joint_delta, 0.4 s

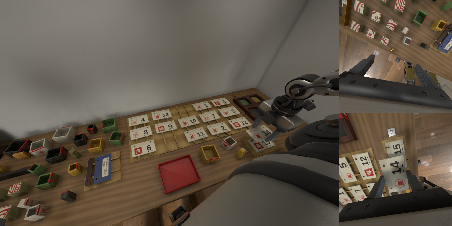R joints 40 127 -80 124 -82 48 -81, 165 -505 93, 1 0 -100, -98 22 -1, 57. L joints 89 85 -90 134 89 -90 49, 299 312 154, 0 0 -100, 0 -100 0, 110. Torso joints 412. Base. Head -31 45. Camera 109 -42 487, 61 -36 -71, -52 -86 0

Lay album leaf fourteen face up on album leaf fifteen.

R522505444442530486407497 L501500501500501499500500 T499 B500500500
